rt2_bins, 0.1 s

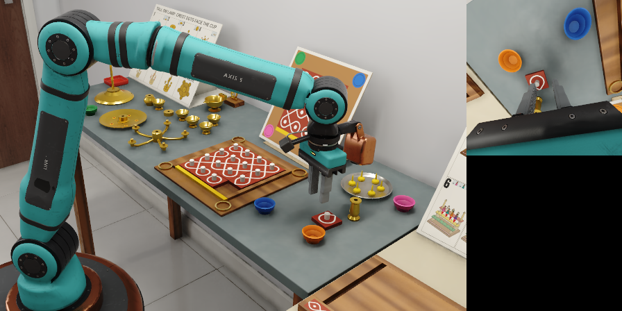R 599 -462 71, 0 0 -100, 4 100 0, 32. Camera -83 -1249 703, 45 76 -46, 86 -51 0

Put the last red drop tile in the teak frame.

0 129 125 125 128 129 130 182
